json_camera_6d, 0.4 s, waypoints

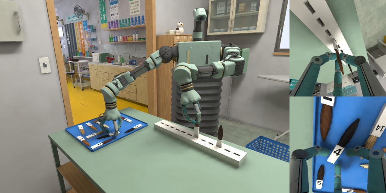R -172 201 982, 3 96 29, -46 -25 85, 44, tips 0 -30 132, 26 15 132, -25 15 133. L 245 115 840, 29 96 3, 74 -25 62, 7, tips 0 12 146, 9 -5 146, -11 -6 146. Base. Camera 487, -3 -96 -29
{"right": {"position": [-0.172, 0.201, 0.982], "rotation": [-0.886, 0.162, -0.434, -0.463, -0.246, 0.852], "gripper": 0.044, "thumb": [0.000, -0.030, 0.132], "index": [0.026, 0.015, 0.132], "middle": [-0.025, 0.015, 0.133]}, "left": {"position": [0.245, 0.115, 0.840], "rotation": [-0.605, 0.153, 0.781, 0.743, -0.245, 0.623], "gripper": 0.007, "thumb": [0.000, 0.012, 0.146], "index": [0.009, -0.005, 0.146], "middle": [-0.011, -0.006, 0.146]}, "base": [0.000, 0.000, 0.000]}

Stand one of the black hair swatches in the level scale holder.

{"right": {"position": [-0.172, 0.205, 0.983], "rotation": [-0.886, 0.162, -0.434, -0.462, -0.245, 0.852], "gripper": 0.043, "thumb": [0.000, -0.030, 0.133], "index": [0.025, 0.015, 0.132], "middle": [-0.026, 0.015, 0.133]}, "left": {"position": [0.245, 0.126, 0.844], "rotation": [-0.604, 0.154, 0.782, 0.743, -0.245, 0.622], "gripper": 0.000, "thumb": [0.000, 0.003, 0.143], "index": [0.005, 0.002, 0.142], "middle": [-0.007, 0.000, 0.143]}, "base": [0.000, 0.000, 0.000]}
